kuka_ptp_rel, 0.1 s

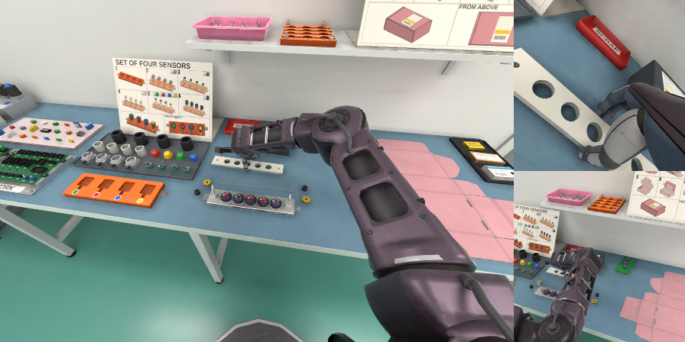R joints 94 15 -124 69 64 -55 93, 647 -93 12, 0 0 -100, 93 -37 0, 39, tips 13 14 105, 20 65 105, 5 65 105, -8 36 47, -18 35 43. Torso joints 593. Base. Head -12 46. Camera 130 -18 515, 68 -14 -72, -21 -98 0

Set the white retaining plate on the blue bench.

PTP_REL {A1 -0.16, A2 0.03, A3 -0.02, A4 -0.12, A5 -0.08, A6 0.13, A7 -0.02}
GRIP(42.5)
SET_thumb({thumb_x 0.2, thumb_y -2.6, thumb_z 0.1})
SET_index({index_x -0.3, index_y 2.2, index_z 0.0})
SET_middle({middle_x -0.2, middle_y 2.1, middle_z 0.0})
